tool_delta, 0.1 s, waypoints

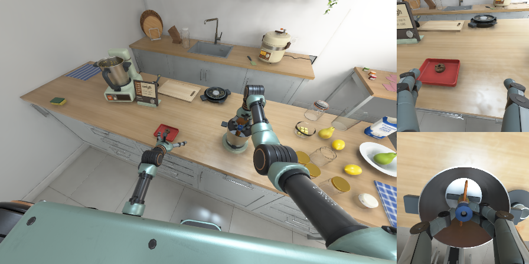R 245 592 500, 0 100 1, 98 0 -18, 20, tips 0 -19 145, 12 17 145, -12 19 146. L -159 657 461, 19 53 83, 96 10 -28, 126, tips 0 84 140, 12 -83 141, -12 -83 141. Base. Head 8 52. Camera 763, 0 79 61, 100 0 0

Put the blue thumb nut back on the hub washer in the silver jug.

R502502502499500605486t500535480i500473487m500469485 L501501500500500500500t500500500i500500500m500500500 B500500500 E497499
